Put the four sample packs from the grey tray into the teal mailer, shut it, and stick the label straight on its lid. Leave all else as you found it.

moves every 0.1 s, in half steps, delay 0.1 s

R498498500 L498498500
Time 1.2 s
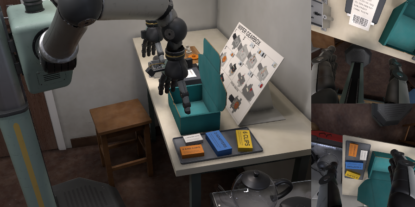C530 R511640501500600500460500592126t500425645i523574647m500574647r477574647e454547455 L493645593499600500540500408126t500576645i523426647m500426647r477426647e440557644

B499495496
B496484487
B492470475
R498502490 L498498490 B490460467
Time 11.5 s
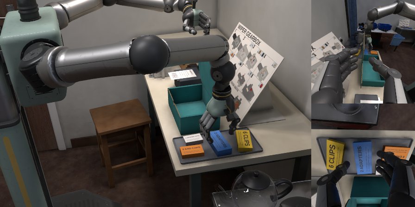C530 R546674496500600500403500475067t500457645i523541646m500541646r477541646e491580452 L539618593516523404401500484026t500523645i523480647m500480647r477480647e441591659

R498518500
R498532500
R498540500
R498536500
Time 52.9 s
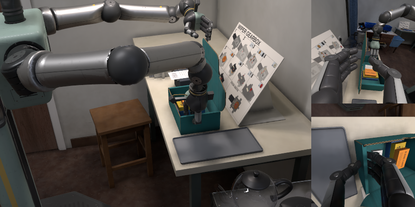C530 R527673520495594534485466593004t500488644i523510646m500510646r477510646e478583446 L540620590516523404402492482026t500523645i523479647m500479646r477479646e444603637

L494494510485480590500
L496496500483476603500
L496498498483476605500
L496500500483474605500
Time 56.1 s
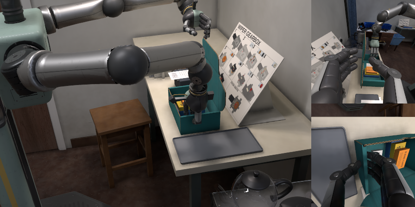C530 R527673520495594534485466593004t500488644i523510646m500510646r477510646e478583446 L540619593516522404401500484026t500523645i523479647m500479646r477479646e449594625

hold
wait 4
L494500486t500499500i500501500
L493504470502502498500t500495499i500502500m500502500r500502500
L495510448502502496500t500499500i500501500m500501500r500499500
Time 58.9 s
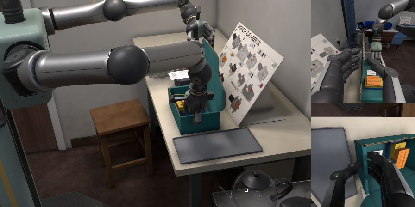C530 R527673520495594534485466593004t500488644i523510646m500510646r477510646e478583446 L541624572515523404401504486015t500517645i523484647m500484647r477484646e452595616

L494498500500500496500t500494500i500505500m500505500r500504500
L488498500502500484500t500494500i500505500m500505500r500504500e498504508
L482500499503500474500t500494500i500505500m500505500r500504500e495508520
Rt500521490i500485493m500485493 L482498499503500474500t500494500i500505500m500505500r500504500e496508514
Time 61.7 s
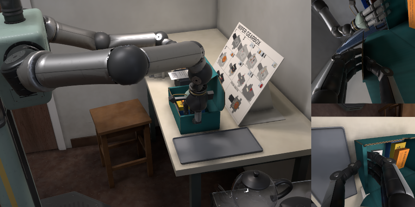C530 R527673521495594534485466593004t500488644i523510646m500510646r477510646e478583446 L532642570532486406561579509000t500507645i523490647m500493647r477494645e428641643

L506514506505500472500
L502508506504500488500
hold
hold
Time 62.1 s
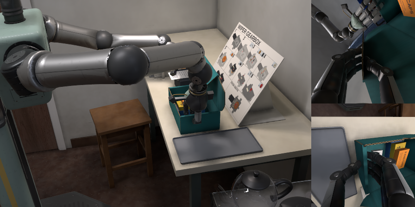C530 R527673521495594534485466593004t500488644i523510646m500510646r477510646e478583446 L533643570530483406573567511000t500507645i523490647m500493647r477494646e431639641

R498498498t500511496i500492497m500492497r500493498 L494500506500502510500t500487494i500508497m500509497r500505498
Rt500501500i500499500m500499500r500499500 L490496504499502522500t500500501i500501500m500501500r500501500
Rt500499500i500501500m500501500r500501500 L484490504495500540500t500501500i500499500m500499500r500499500
L480484505492500556500
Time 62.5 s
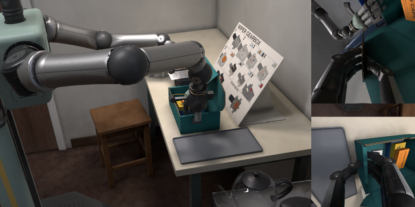C530 R527673521495594534485466593007t500487645i523512647m500511647r477511647e478583446 L533643570531486406565576510000t500509646i523489648m500492648r477493646e430640642

R498498498t500499499i500500499m500500499r500500499 L478478511490502564500t500500499i500499499m500500499r500499499
Rt500499499i500500499m500500499r500500499 L477476523492502562500t500501499m500500499
Rt500495500i500504499m500504499r500504499 L475480553503506536500t500505499i500496499m500496499r500496499
R498494500t500490500i500509499m500510499r500510499 L476484575516514508500t500509499i500493499m500492499r500490500
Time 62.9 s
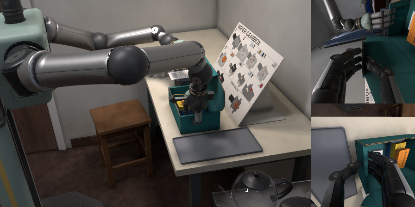C530 R527673520495594534485466593010t500486644i523514647m500513647r477513646e478583446 L529638574535495407526596505002t500509645i523487647m500489648r477491646e425643645

R498480500t500488501i500514500m500515500r500515500 L488484570529520481500t500512500i500490499m500488499r500487501
R498466500500498498500i500510501m500510501r500510501 L500484554537526465500t500513500i500489500m500488499r500487501
R502448490504488492500i500505501r500505501 L507484542539528459500t500511500m500491500r500490501
R503436478508476486500 L509482538539524459500i500496500
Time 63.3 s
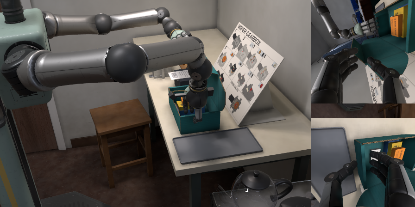C530 R527668520495594534483466593032t500476645i523525647m500525647r477525646e477581445 L527637588521512403543588520025t500521645i523477647m500478646r477479646e431622651

R507440470511466480500m500499500 L507484534539524459500
R509452466513456476500e473482463 L505486534541526457500r500499500
R511462460515450472500e471486461 L509490532543528455500
R511464460517450470500 L511498524543528455500
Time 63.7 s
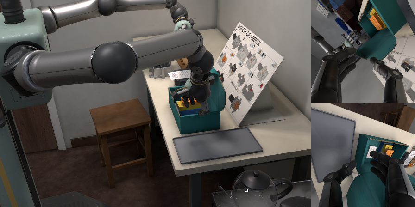C530 R529658514500592540457464583034t500474645i523525647m500525647r477525647e471577437 L529634595512532406569566531033t500526645i523475647m500475647r477475647e440597644

R515464462517450470500 L512506516541526455500
R517466466515450470500 L512512510541526457500
R523466473515450470500e496510490 L514516506541526457500
R531468479515450470500 L514518502541526457500
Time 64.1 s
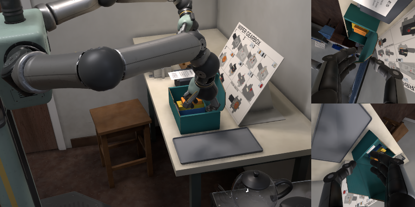C530 R533649505503585553419471551034t500474645i523525647m500525647r477525647e465576429 L533636600508559420593523527034t500526645i523475647m500475647r477475647e442586638

R538472487515450470500 L512516502533520465500
R546474497515450470500 L506510500523514475500
R552476503515450470500 L502504502514508488500
R556476508515450470500 L498500502504502496500
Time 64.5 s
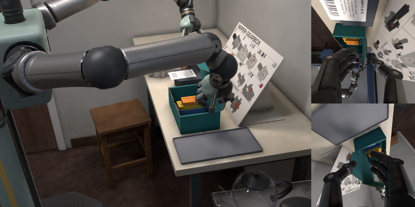C530 R543643503499578563402488513034t500474645i523525647m500525647r477525647e467577431 L536640600513573433599496515034t500526645i523475647m500475647r477475647e441579636

R546480509513460476500
R532486507509472482500
R516490504504484490500
R502494502502494496500
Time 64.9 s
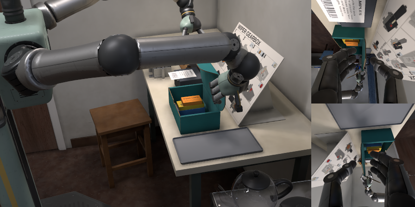C530 R552640504494573568401504486034t500474645i523525647m500525647r477525647e474575443 L536640600513573433599495515034t500526645i523475647m500475647r477475647e441578636

hold
hold
hold
hold
hold
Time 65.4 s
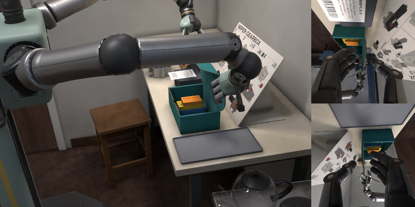C530 R552640504493573568401505485034t500474645i523525647m500525647r477525647e475575444 L536640600513573433599495515034t500526645i523475647m500475647r477475647e441578636

L498500500
hold
hold
hold
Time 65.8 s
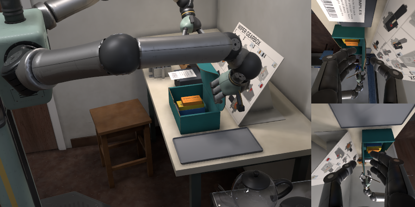C530 R552640504493573568401505485034t500474645i523525647m500525647r477525647e475575444 L536640600513573433599495515034t500526645i523475647m500475647r477475647e441578636

R498508512t500502500i500497500m500497500r500498500 L504510494500502500500t500498500i500502500m500503500r500502500
R499522524498502502500t500504500i500495500m500495500r500495500 L510522484500504502500t500495500i500505500m500505500r500505500
R497534534 L511534472500504502500t500499500i500501500m500501500r500501500
R495536538500500502500t500504499i500498499m500498499r500498499 L507538466t500493498i500504499m500503499r500504499
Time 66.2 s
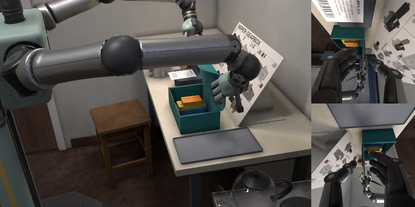C530 R553643507493573568401504486029t500476645i523522647m500522647r477523647e476576445 L538644598511573433599496513029t500524645i523477647m500478647r477477647e444581632

R493532534t500511497i500494498m500494498r500495499 L501534468t500499500i500501500m500501500r500501500
R493522526t500501500i500499500m500499500r500499500 L499524476t500497500i500502500m500502500r500502500
R492512514t500505499i500497500m500497500r500497500 L498512488t500490497i500506499m500506499r500506499
Rt500496502i500502501m500502501r500501501 Lt500500501i500501500m500501500r500501500
